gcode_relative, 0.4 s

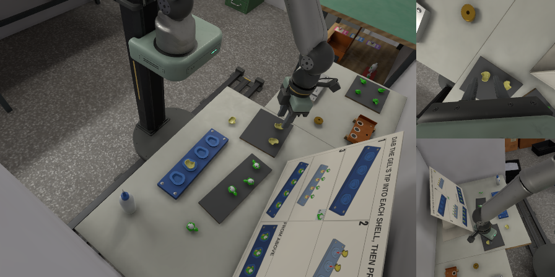R 533 -78 50, 0 0 -100, 67 -74 0, 35. Base. Camera 601 -662 636, -28 52 -81, 80 59 10

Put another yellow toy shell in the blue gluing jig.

G91 G1 X0.1 Y1.2 Z-4.1 A0.0 B0.0 C-0.7 S35.5
